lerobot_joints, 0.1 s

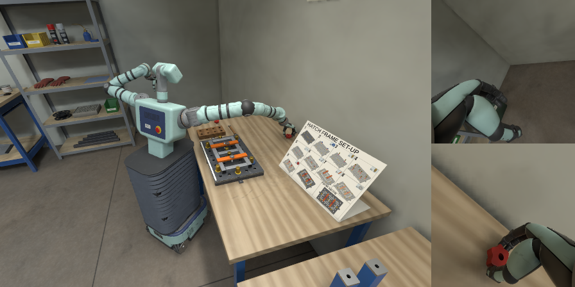R joints 97 88 -120 61 -100 42 -134, 553 -676 -7, 0 0 -100, 61 -79 0, 35, tips 13 15 104, 18 62 105, 3 63 105. L joints 124 125 -74 136 130 -108 92, 365 378 237, -1 0 -100, -94 -34 1, 45, tips 12 -10 105, 18 -68 105, 4 -68 105. Torso joints 163. Base. Camera -746 -983 762, 68 49 -54, 55 -83 -5
{"right_j1.pos": 97.4, "right_j2.pos": 88.3, "right_j3.pos": -119.7, "right_j4.pos": 61.3, "right_j5.pos": -99.7, "right_j6.pos": 41.8, "right_j7.pos": -134.5, "right_grip.pos": 43, "right_thumb_x.pos": 12.6, "right_thumb_y.pos": 15.4, "right_thumb_z.pos": 104.2, "right_index_x.pos": 17.9, "right_index_y.pos": 62.3, "right_index_z.pos": 105.3, "right_middle_x.pos": 3.1, "right_middle_y.pos": 62.7, "right_middle_z.pos": 105.3, "left_j1.pos": 123.5, "left_j2.pos": 125.3, "left_j3.pos": -74.3, "left_j4.pos": 136.2, "left_j5.pos": 129.6, "left_j6.pos": -108.1, "left_j7.pos": 92.2, "left_grip.pos": 56, "left_thumb_x.pos": 12.4, "left_thumb_y.pos": -10.3, "left_thumb_z.pos": 104.8, "left_index_x.pos": 17.8, "left_index_y.pos": -67.7, "left_index_z.pos": 105.0, "left_middle_x.pos": 3.6, "left_middle_y.pos": -68.0, "left_middle_z.pos": 105.2, "t1.pos": 162.9, "forward.pos": 0.0, "left.pos": 0.0, "turn_left.pos": 0.0}

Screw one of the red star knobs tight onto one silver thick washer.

{"right_j1.pos": 97.4, "right_j2.pos": 88.3, "right_j3.pos": -119.7, "right_j4.pos": 61.3, "right_j5.pos": -99.8, "right_j6.pos": 41.7, "right_j7.pos": -134.4, "right_grip.pos": 24, "right_thumb_x.pos": 13.8, "right_thumb_y.pos": 34.1, "right_thumb_z.pos": 100.1, "right_index_x.pos": 17.0, "right_index_y.pos": 49.6, "right_index_z.pos": 103.0, "right_middle_x.pos": 3.3, "right_middle_y.pos": 55.1, "right_middle_z.pos": 103.7, "left_j1.pos": 123.5, "left_j2.pos": 125.3, "left_j3.pos": -74.3, "left_j4.pos": 136.2, "left_j5.pos": 129.6, "left_j6.pos": -108.1, "left_j7.pos": 92.1, "left_grip.pos": 56, "left_thumb_x.pos": 12.6, "left_thumb_y.pos": -9.6, "left_thumb_z.pos": 104.7, "left_index_x.pos": 17.7, "left_index_y.pos": -67.5, "left_index_z.pos": 105.8, "left_middle_x.pos": 3.6, "left_middle_y.pos": -67.4, "left_middle_z.pos": 105.2, "t1.pos": 162.9, "forward.pos": 0.0, "left.pos": 0.0, "turn_left.pos": 0.0}
